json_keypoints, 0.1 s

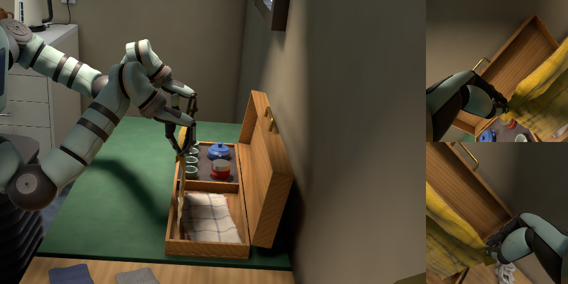R 603 -165 1033, 17 0 -99, 99 0 17, 0, tips 12 28 104, 18 38 104, 3 36 104. L 599 32 1033, 17 0 -99, -99 0 -17, 0, tips 12 -29 105, 18 -40 105, 3 -41 106. Base. Camera 630 -1145 1483, 3 92 -40, 100 0 8
{"right": {"points": [582.7, -165.0, 1151.4, 593.4, -165.3, 1031.4, 613.1, -165.4, 1034.9], "thumb": [12.4, 27.9, 103.9], "index": [18.2, 37.7, 104.0], "middle": [2.8, 35.9, 104.3]}, "left": {"points": [578.4, 32.3, 1151.1, 588.8, 32.0, 1031.1, 608.5, 32.1, 1034.5], "thumb": [12.5, -29.2, 105.3], "index": [18.1, -40.2, 104.9], "middle": [2.7, -40.5, 105.5]}, "base": [0.0, 0.0, 0.000]}

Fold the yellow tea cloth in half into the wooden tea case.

{"right": {"points": [591.3, -166.0, 1139.4, 603.0, -166.4, 1019.6, 622.6, -166.2, 1023.1], "thumb": [14.5, 45.0, 97.6], "index": [15.6, 26.3, 98.4], "middle": [4.4, 31.4, 101.6]}, "left": {"points": [586.1, 31.8, 1138.4, 596.2, 31.5, 1018.4, 615.9, 31.4, 1021.8], "thumb": [14.5, -49.0, 98.0], "index": [15.8, -27.8, 99.4], "middle": [4.0, -35.0, 102.5]}, "base": [-0.1, 0.0, 0.000]}
